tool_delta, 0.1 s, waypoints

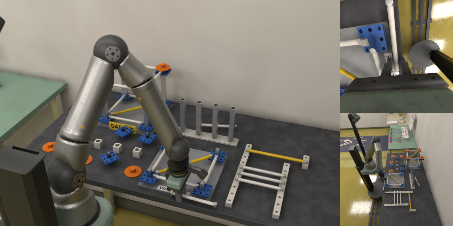R 19 1010 1052, 5 99 11, -38 12 -92, 24. Base. Camera 1032, -1 54 84, 100 2 0

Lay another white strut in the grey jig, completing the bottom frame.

R500500499499500499476
